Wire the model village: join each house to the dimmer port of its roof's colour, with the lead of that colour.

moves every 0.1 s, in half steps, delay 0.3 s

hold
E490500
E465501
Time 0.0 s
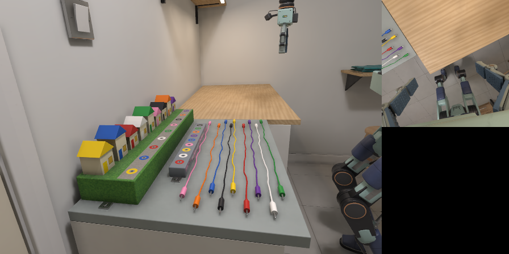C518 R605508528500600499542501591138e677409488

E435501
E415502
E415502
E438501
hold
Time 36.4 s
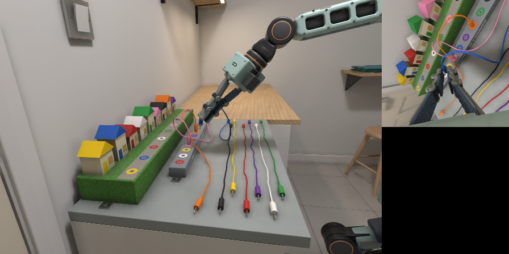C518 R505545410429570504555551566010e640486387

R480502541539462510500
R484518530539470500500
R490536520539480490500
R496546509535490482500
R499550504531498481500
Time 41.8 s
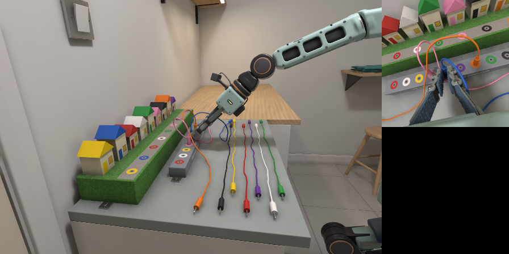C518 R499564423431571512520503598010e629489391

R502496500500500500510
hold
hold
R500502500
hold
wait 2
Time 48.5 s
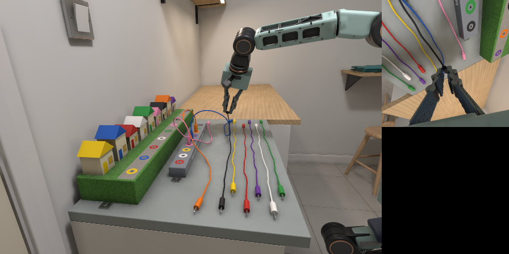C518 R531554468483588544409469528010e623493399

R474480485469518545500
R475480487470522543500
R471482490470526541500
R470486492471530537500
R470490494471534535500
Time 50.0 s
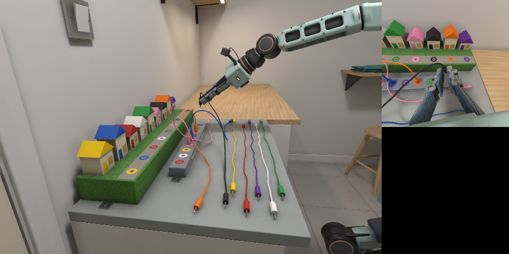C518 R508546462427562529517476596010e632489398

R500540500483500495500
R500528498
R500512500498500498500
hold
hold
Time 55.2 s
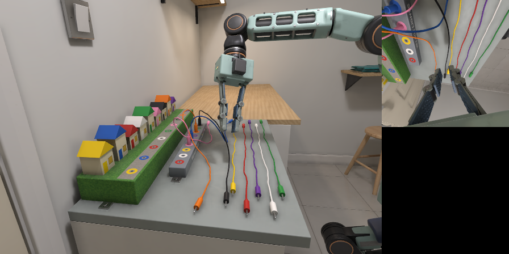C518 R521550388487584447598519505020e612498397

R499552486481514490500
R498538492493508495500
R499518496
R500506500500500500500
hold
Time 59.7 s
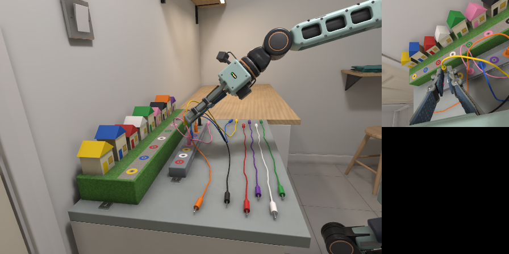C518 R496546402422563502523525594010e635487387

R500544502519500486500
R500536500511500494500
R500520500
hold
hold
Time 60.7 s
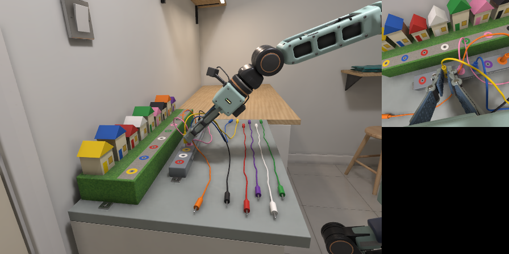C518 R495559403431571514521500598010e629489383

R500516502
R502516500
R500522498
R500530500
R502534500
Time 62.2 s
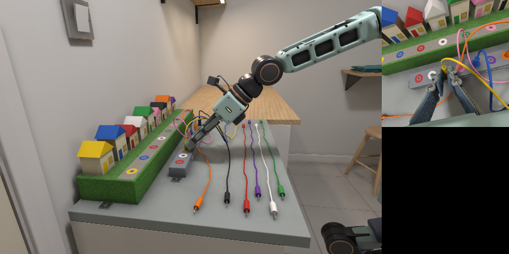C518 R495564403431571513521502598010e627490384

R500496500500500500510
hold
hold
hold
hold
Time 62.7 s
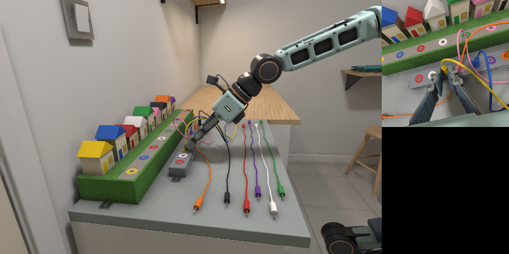C518 R495564403431572513521502598021e627490384

hold
R520482498
R540460494498502498500
R555440490489510494500
R559436488479518486500
R555442488469526478500
R542458487464532473500
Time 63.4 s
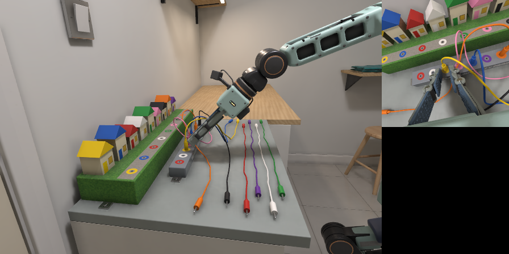C518 R501558402432572513522504597020e635487384

R530474477461534471500
R526486466459532472500
R523498456459534472500
R522506448460534474500
R519510443460532474500
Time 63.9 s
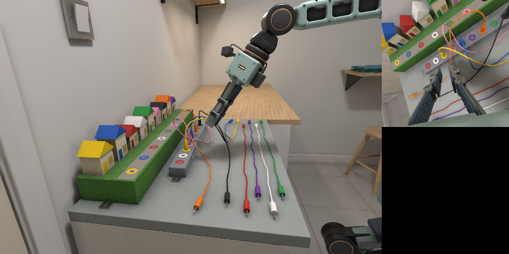C518 R513546397452587503550524583020e633488384

R521508443459532472500
R519508443459532472500
R519508443460534474500
R518512447462534473500
R518514449462532473500
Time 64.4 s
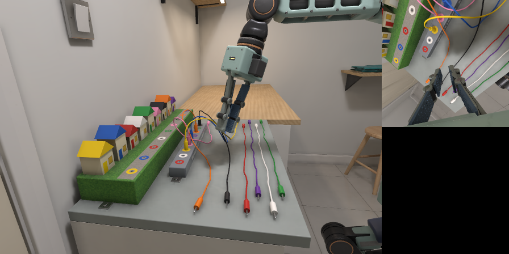C518 R520547381475594477582533547020e624491384

R514520452460532474500
R512526459460532474500
R506534468460532476500
R501542477462532475500
R499542486467526478500
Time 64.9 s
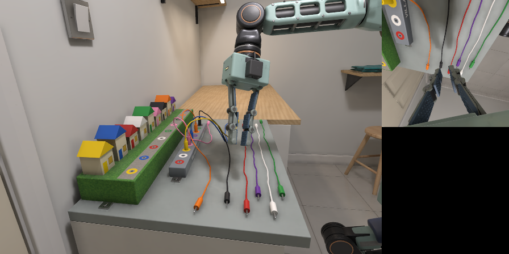C518 R524551367486585450598520508020e620493386

R499540488474522483500
R500536490483514489500
R498530492491506494500
R499520496
hold
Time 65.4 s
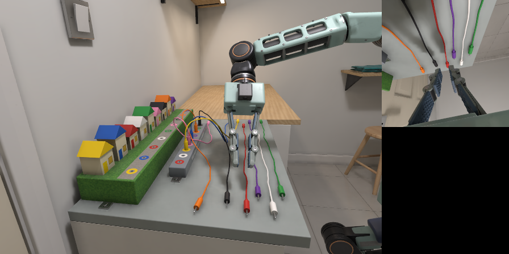C518 R524562363487571431598501482020e617495389

hold
hold
R497506476500502500497
R493514448
R493520436502502502500
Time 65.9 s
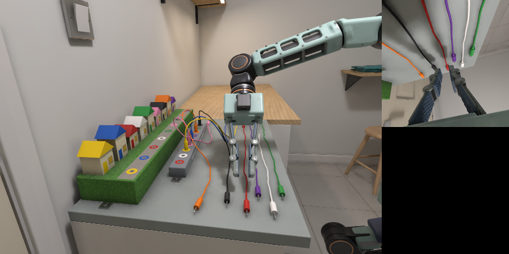C518 R524564362487570430598499481020e616496390

R494524442
R496526460500502500500
R496528482
R499518496
hold
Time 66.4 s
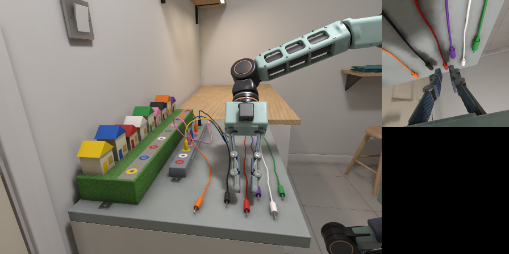C518 R522570348486571431598500479017e616495386

hold
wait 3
R500500500500500500482
hold
hold
hold
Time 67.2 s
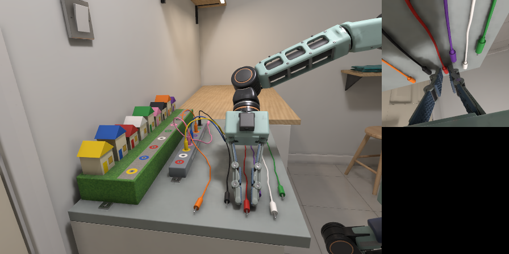C518 R522572348485570431598499479017e615496385

hold
hold
R498488502507500505500
R495466505516500509500
R492442510530502514500
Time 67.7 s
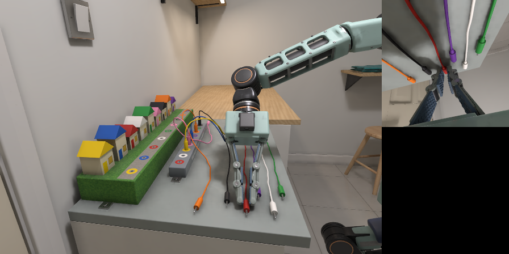C518 R522572348485570431598499479010e615496385

R487426517541502522500
R481428525547498527500
R474446534549492529500
R472464541547488529500
R471472545545486531500
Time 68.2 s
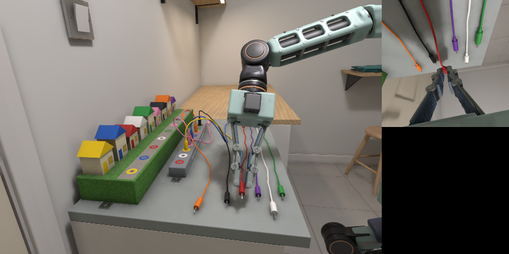C518 R519557352473585454596522483010e626491381

R471476545545486531500
R468478543547484531500
R468478542547482531500
R468482542545478527500
R467484540542472526500
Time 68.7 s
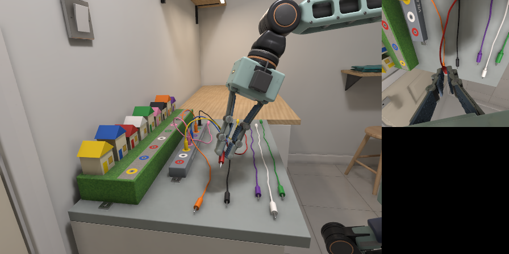C518 R512550362454587484588548507010e633488378

R467488536542468524500
R468490531541466520500
R467490529540464516500
R467492527538462516500
R467494527538460515500
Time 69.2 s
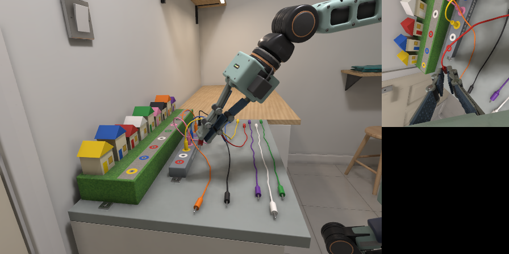C518 R503546373434575504567556549010e636487378

R469496527537460513500
R468498525537460513500
R474510520538468506500
R483528516538476494500
R491544508536486484500
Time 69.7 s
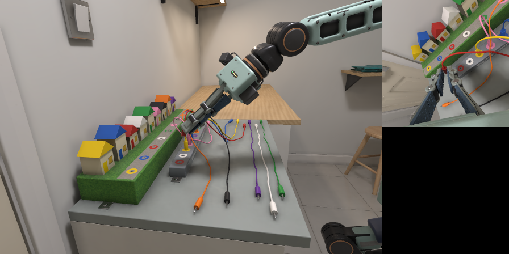C518 R493544381422563502530535589010e634487381

R497550505533496481500
R498548500525500482500
R500540500514500489500
R502528502
R502512500502500500500
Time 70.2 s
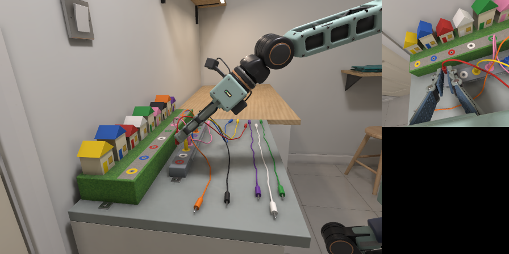C518 R491554383429569511521505598010e626491378

hold
hold
hold
R498506500498500500500
R498512502496500501500
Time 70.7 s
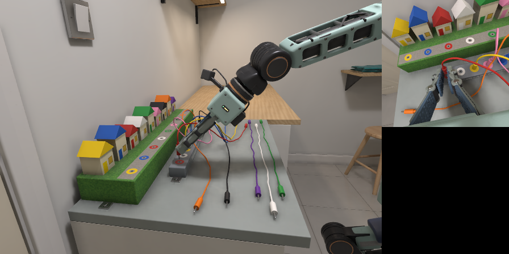C518 R491559384431571515521500598010e625491377

R498516502
R500518500498500500500
R500524498
R502536498
R502538500
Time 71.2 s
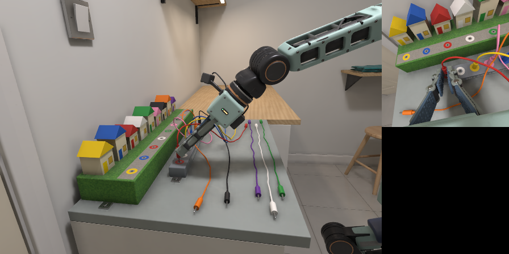C518 R490561384430571513521502598010e624491378

R502542500
R502542500
hold
R500526500
R500514500
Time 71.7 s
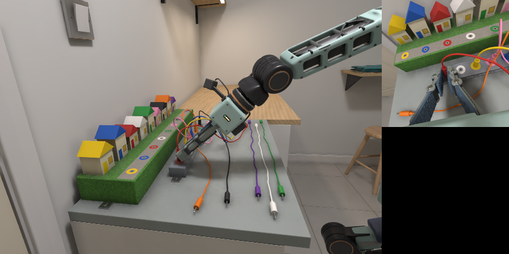C518 R491564384428568513521503598011e624491377

R500506500
R500500500
hold
R500500500
hold
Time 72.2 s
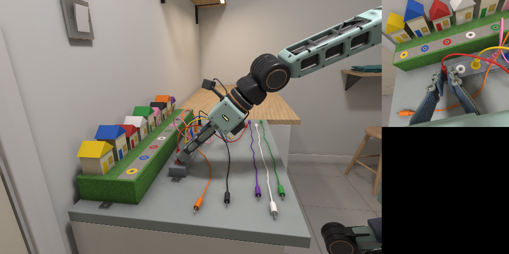C518 R491564384431571513521502598010e624492377

hold
R500500500500500500510
hold
hold
hold
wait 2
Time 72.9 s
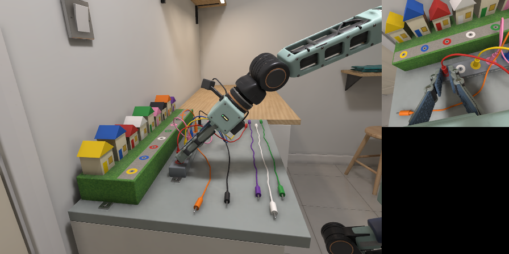C518 R491564384431571513521502598020e624492377

R494482501500500500496
R488466502
R488464502
R490474500
R494484501
hold
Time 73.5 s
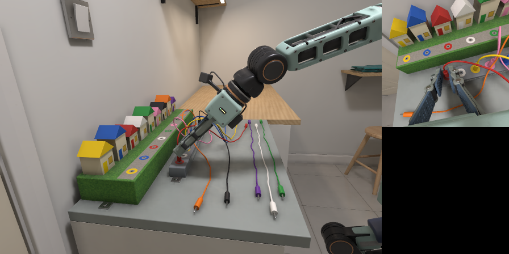C518 R488558384431571513521502598016e623492378

hold
hold
R500500500500500500492
hold
hold
hold
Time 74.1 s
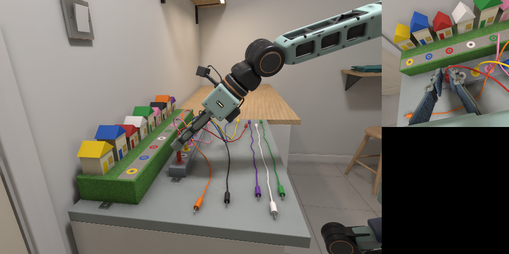C518 R488557384431571513521502598016e623492378

R500504500
R500510500
R498518498
R498526498
R500538500
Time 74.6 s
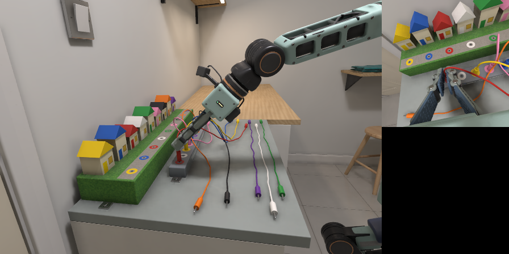C518 R488558384431571513521502598007e623492378

R500552500
R500560500
R498554500
R498546500
R498526500
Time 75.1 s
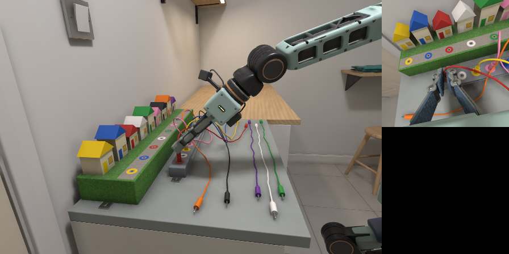C518 R488559384428569513520503598007e623492378

R498514500
R498508500
R498504500
hold
hold
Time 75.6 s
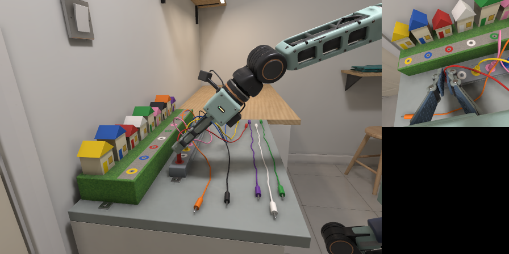C518 R488559384430570513521502598007e623492378

R498504500500500498513
hold
hold
hold
hold
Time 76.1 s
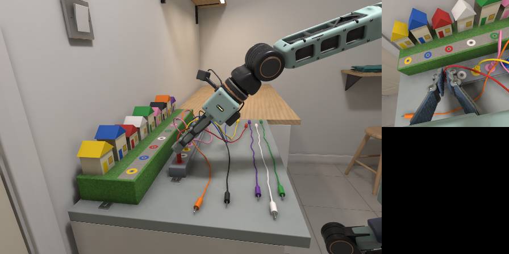C518 R488559384431571513521502598016e622492378

hold
hold
hold
R520480496
R543458491502500500500
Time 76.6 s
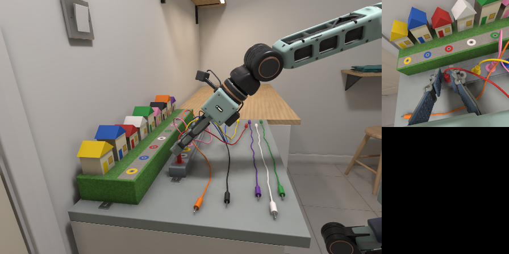C518 R488559384431571513521502598020e622492378

R563430489507492492500
R572422493512484481500
R575434517520476469500
R570462542525468462500
R564488572526466458500
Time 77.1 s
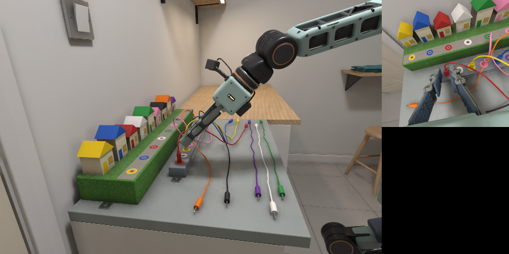C518 R498549383433574513517498599020e633488380

R562504591528466457500
R562512601528464457500
R563514603528464457500
R563514605528466457500
R563514605528466457500
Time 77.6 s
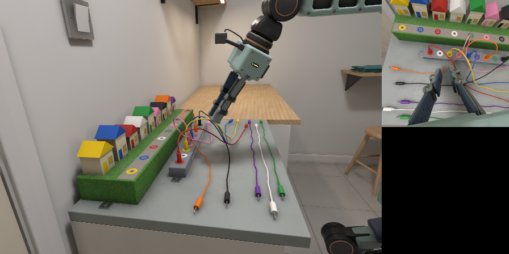C518 R516542399458589516482475595020e633488384

R561512604528466459500
R563512605530466457500
R561512604528466457500
R561512604528466459500
R561514604528464459500
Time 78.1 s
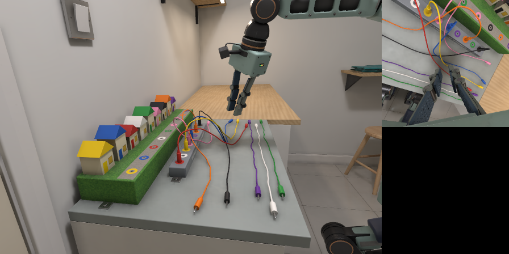C518 R533545427486594530441468574020e628490388

R557516596528466459500
R551526589528466459500
R542538575527466462500
R528554555526470466500
R512562530519476474500e483504489
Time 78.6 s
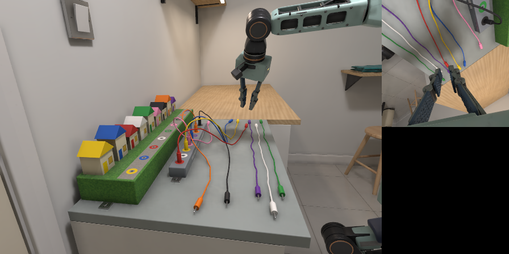C518 R550549455507585553411481542020e628490391

R503556514513484483500
R500540508507494492500
R501522504502498498500
hold
R500500500
